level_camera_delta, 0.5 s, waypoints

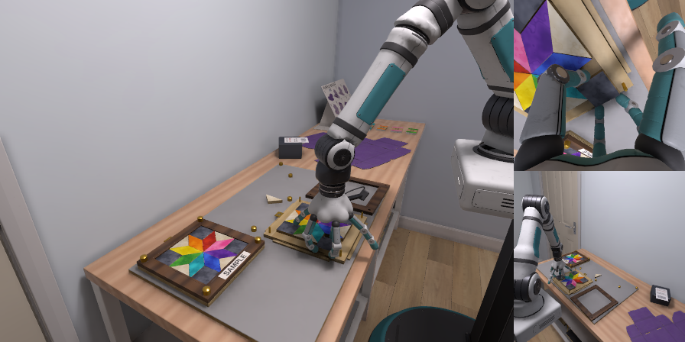R 169 480 629, 1 100 2, -54 2 -84, 58, tips 0 -36 147, 105 -34 135, 22 31 146, -22 31 146, -106 -35 135. Base. Camera 520, -1 40 92, 100 3 0

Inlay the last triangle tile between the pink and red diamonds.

R507495512511499493504t500497500i506498495m501501500r499502500l494498495 B500500500
